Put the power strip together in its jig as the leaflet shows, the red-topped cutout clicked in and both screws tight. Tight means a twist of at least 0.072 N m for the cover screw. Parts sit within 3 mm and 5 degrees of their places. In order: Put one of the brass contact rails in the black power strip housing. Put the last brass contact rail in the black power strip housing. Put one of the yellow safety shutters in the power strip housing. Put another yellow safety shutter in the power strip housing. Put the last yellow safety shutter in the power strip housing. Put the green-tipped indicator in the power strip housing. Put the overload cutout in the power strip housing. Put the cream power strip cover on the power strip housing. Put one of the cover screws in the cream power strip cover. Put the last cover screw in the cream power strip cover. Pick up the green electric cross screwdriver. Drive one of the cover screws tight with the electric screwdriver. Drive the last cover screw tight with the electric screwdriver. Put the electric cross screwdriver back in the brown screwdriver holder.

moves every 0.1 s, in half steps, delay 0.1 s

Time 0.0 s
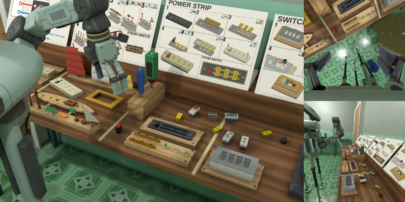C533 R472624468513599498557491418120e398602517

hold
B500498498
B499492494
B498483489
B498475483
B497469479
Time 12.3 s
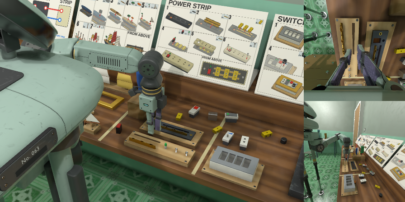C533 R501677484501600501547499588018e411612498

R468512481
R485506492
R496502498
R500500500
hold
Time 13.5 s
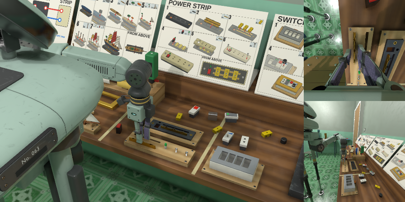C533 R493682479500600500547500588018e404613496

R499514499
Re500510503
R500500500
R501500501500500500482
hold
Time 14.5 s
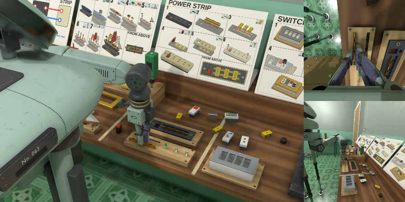C533 R493684479501600500547500588005e404615496

hold
hold
hold
R500482500
R504464502
R525456515
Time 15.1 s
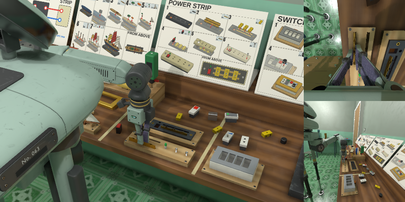C533 R493683479501600500547500588005e404615496

R547456533
R569470547
R582488555
R584502558e580510527
R583510556
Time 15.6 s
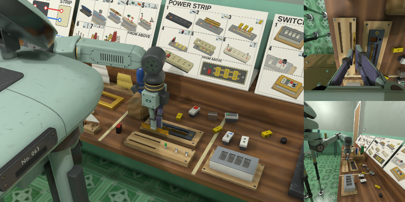C533 R507674488500600499547501588005e417611500

R571522549
R555528539
R533528524
R515524510
R503516503
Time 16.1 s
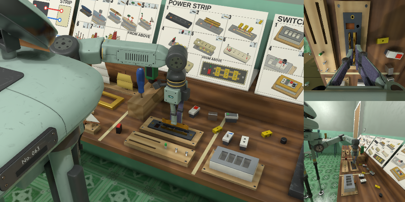C533 R523680500500600499547501588005e433615504

hold
hold
hold
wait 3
R500508500
R501514499
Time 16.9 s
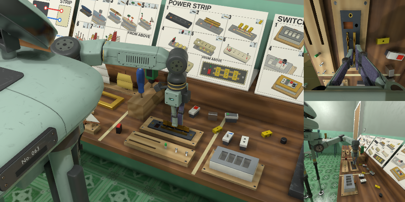C533 R524682500501600500547500588005e433616504

R501512499
hold
R500500500
hold
R500500500500500500510
R500500500500500500506
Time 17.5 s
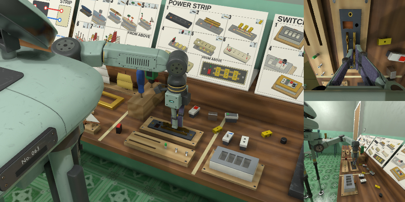C533 R524684500500600500547500588005e433617505

hold
hold
hold
hold
R500492497
R497486494
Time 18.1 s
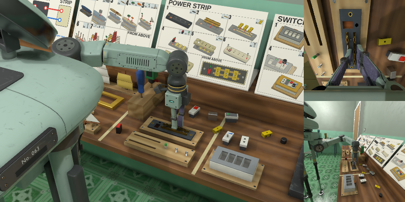C533 R524684500500600500547500588012e433617505

R495492491
R495502489
R497510491
R497512497
hold
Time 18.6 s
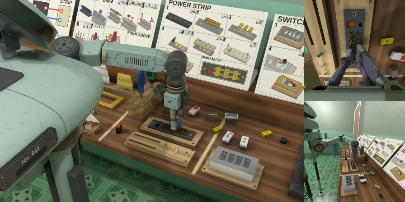C533 R523683498500600500547500588012e432616504

R500502500
R500502500
hold
R500500500
R500484500
R503468500500502500500
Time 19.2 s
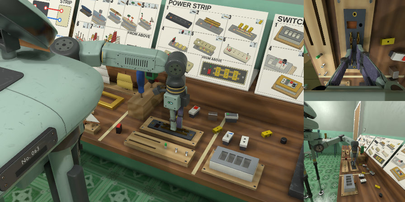C533 R523683498500600500547500588012e432616505

R513464499501512501500
R523470498503524503500
R531478498504530504500
R534482498505534506522
R537484498505536506500e550502500
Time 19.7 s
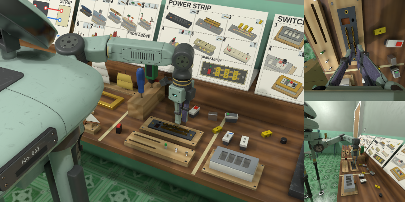C533 R528675498498600502562499579012e437613504

R537486498505536506500
R535488500507534504500
R534486498506534503500
R535488497506536503500
R537490498507536502500
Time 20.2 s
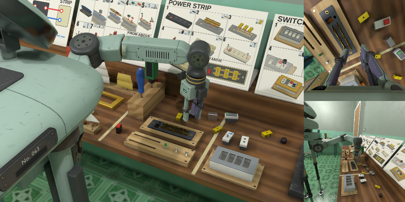C533 R539671497495599509586499551034e452612503

R537490498508536503500
R537490498508536503500
R537492498507536502500
R535494500506534500500
R535494497506534500500
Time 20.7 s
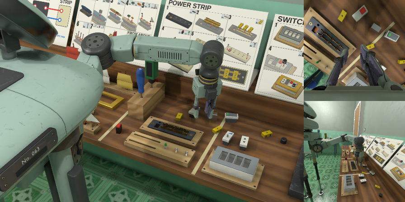C533 R548669497497599517598499519034e461612501

R537494498508536500500
R537496498508536500500
R537498498507536499500
R537498498507536499500
R537500498509534497500
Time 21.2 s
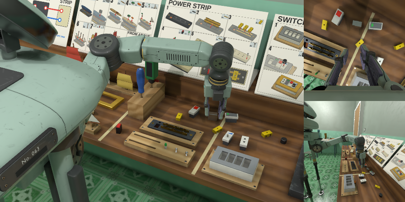C533 R557668496503597522599499489034e466612500

R537500496507534496500
R537502498506536497500
R537502498506536497500
R537504498507536496500
R538504497507536496500
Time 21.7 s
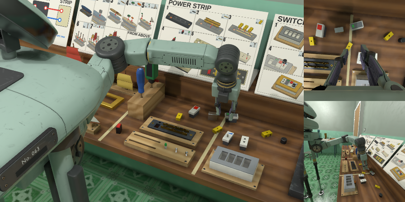C533 R568669496513596526590499457034e471614499

R537506498507534496500
R537508496506536495500
R535508497506536495500
R537508498504536493500
R538510497504536493500
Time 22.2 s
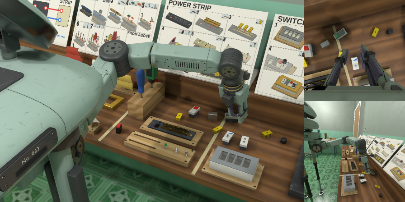C533 R578670495525594525571499429034e473617499

R538512497504536493500
R535512497504536493500
R537512498504534493500
R538514497503536494500
R537514496502536493500
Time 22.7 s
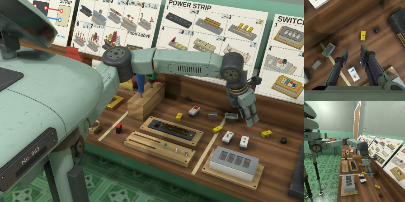C533 R588674495538591517544499410034e475623500

R535514497503534492500
R531512498504530493500
R527512497503526494500
R520508498502520496500
R513504499500512497500
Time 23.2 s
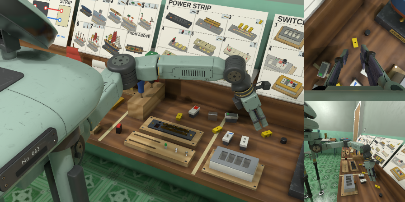C533 R596677494546588507516500401034e478629500

hold
hold
hold
R500502500
R500502500500502500500
hold
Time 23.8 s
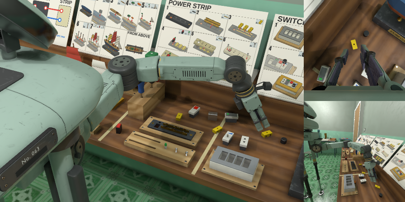C533 R598678494547588506513500401034e479631500

R500500500500500500500
hold
hold
R501502499500494500500
R503504497500488500500
R504508496500484500500
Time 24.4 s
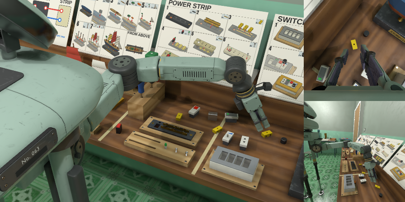C533 R598678493547588507515500401034e479631500

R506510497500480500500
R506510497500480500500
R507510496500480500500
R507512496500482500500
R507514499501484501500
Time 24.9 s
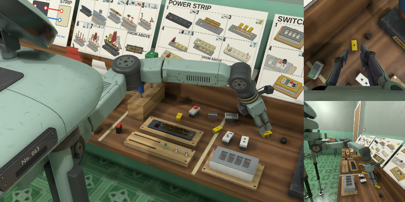C533 R599681492545588515532500405034e482629498

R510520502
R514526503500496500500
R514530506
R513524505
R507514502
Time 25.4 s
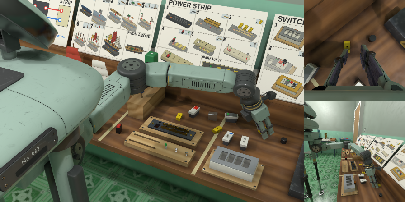C533 R603687493543588518538500408034e486632496

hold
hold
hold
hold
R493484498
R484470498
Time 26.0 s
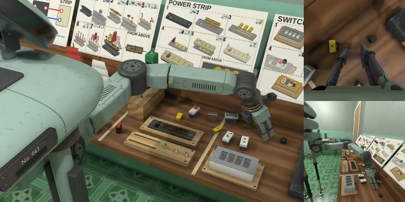C533 R603688493544588518538500408034e487633496

R476458512500498500500
R471456533500494500500
R470466550500494500500
R474482554500494500500
R483492546500494500500
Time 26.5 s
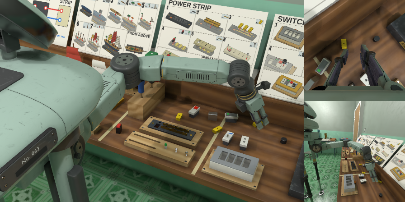C533 R597678499543588520541500409034e480628498

R489496529500496500500
R495500513
hold
hold
hold
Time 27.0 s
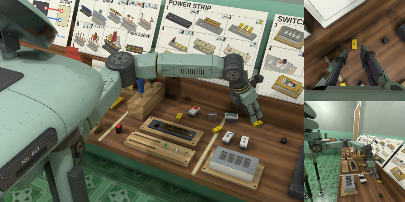C533 R594678506543588521544500410034e477627500

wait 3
R507514502500496500500
R514528503500494500500
R517536506
R515536508500498500500
R514532509
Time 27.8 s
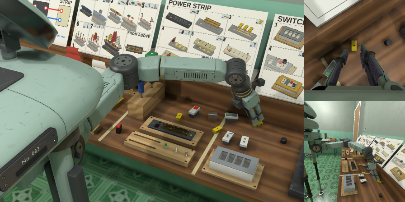C533 R596682507542588522546500411034e480630499

R513526505
R508514503
hold
R500500500
hold
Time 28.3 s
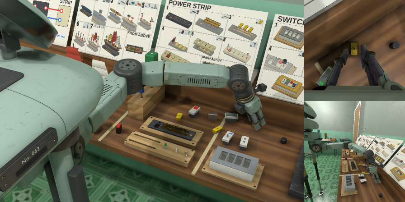C533 R599688508542588522547500411034e483633498

R500500500500500500466
hold
R500500500
hold
hold
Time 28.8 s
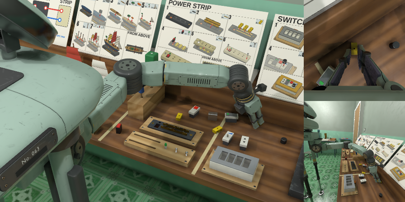C533 R599688508542588522547500411018e483633498

hold
hold
hold
hold
hold
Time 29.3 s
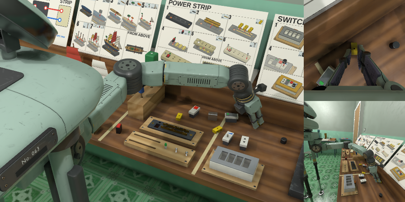C533 R599688508542588522547500411017e483633498

R500482500
R497462500
R490442498500498500500
R479434498500496500500
R451438494500490500500
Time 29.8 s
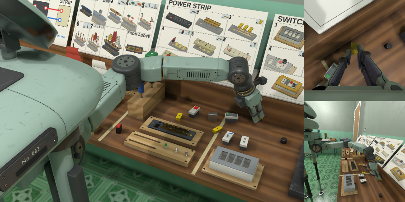C533 R598679508542588523547500412017e482629498

R424450492500484500500e437466521
R404462491499480501500e423470523
R400472490499480501500
R397480490499480501500
R397490490498480504500
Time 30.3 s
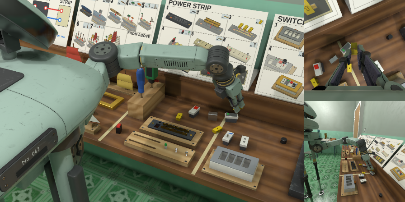C533 R575667506539587529560500420017e464620503

R393496488500478503500
R394502490499478501500
R391502490499478501500
R391504490499478501500
R396510488499478501500
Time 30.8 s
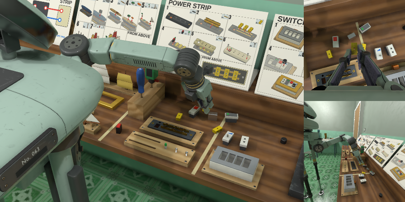C533 R547666503532587536575500434017e442614504

R396518488499478501500
R400528490499480501500
R401536491499480501500
R417538493499482501500
R437538494500486503500
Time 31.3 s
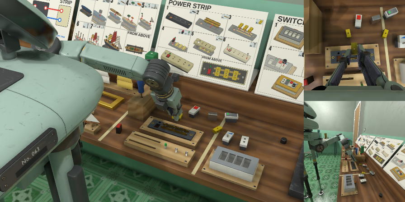C533 R520673500525588541586499449017e420613501

R463534496500492503500
R486528497
hold
R500506500
R500500500
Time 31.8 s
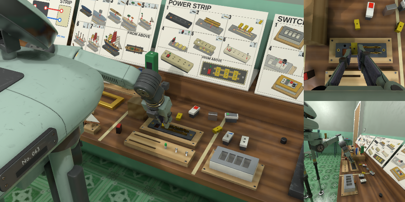C533 R513679499522588542588500453017e414615500

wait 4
R500506497
R500510497499500499500
R500512497
R500510500
R500506500
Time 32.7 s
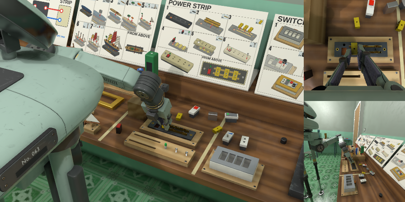C533 R513681498523588542588500453017e414616500

hold
hold
hold
R500506500
R500510500
R501508499
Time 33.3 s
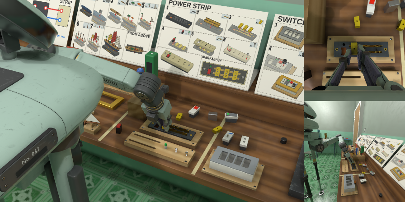C533 R513683498523588542588500453017e414617501

hold
hold
R500504500
R500504500499500501510
R500504500499500501506
hold
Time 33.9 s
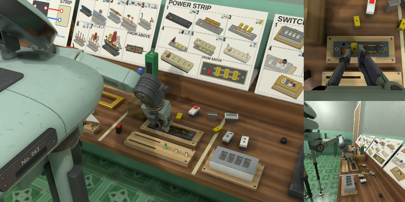C533 R513683498522588542588500453019e414617501

hold
hold
hold
R496486493
R496470487500502500500
R509460486500510500500
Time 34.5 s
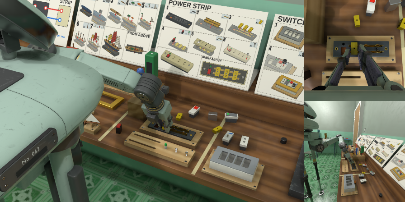C533 R513682498522588542588500453023e414617501

R530462491500518500500
R552468497500526500500
R566478504499532501511
R572488507499536501500
R572496507500536500500
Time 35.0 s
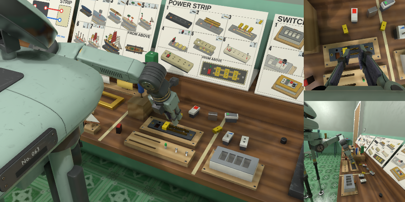C533 R522673496529588536578500437024e419615501

R572500507500534500500
R575504507499534499500
R573508505499536499500
R569514506500534500500
R562516505500530500500
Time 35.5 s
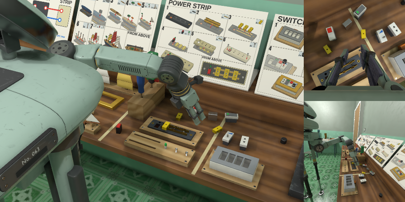C533 R544674498539589523551500414034e433621506

R552516503501526499500
R535514503501518499500
R521510502499512499500
R510504502
hold
